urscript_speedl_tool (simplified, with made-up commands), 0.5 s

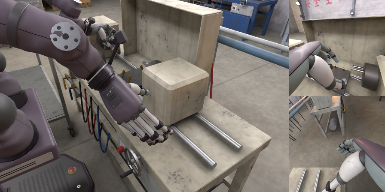R 27 329 405, 59 68 43, 36 25 -90, 114, tips 15 -24 137, 21 109 141, 4 109 141, -13 110 136, -28 111 118. L -138 369 974, 64 76 4, -26 27 -93, 35, tips 15 -7 140, 15 -77 141, 7 -35 80, -9 -32 70, -22 -32 63. Camera 1301, 0 57 82, 100 0 0

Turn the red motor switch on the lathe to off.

right: speedl(in_tool([0.000, 0.001, 0.000, 0.00, 0.00, 0.00]), a=5)
right: rq_move(0)
right: set_thumb([0.000, 0.000, 0.000])
right: set_index([0.000, 0.000, 0.000])
right: set_middle([0.000, 0.000, 0.000])
right: set_ring([0.000, 0.000, 0.000])
right: set_little([0.000, 0.000, 0.000])
left: speedl(in_tool([0.011, 0.230, 0.021, 0.27, 0.08, -0.42]), a=5)
left: rq_move(177)
left: set_thumb([0.000, 0.000, 0.000])
left: set_index([0.000, 0.000, 0.000])
left: set_middle([0.000, 0.000, 0.000])
left: set_ring([0.000, 0.000, 0.000])
left: set_little([0.000, 0.000, 0.000])
